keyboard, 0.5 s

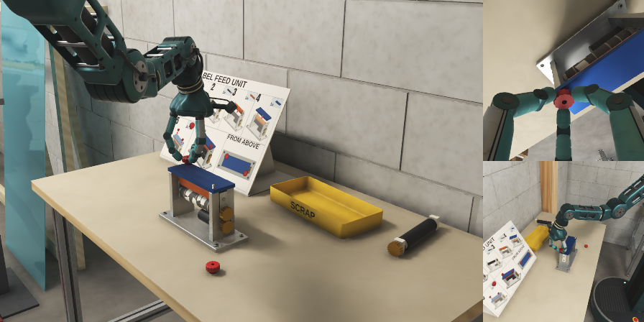R -125 401 1179, -9 98 -18, -44 -20 -88, 24, tips 0 -20 152, 18 10 152, -18 10 152. Base. Camera 552, 0 33 94, 100 0 0

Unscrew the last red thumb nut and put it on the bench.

> a1 r1 s1 e44 z6 thumb 0 -3 1 index 3 2 1 middle -4 3 1
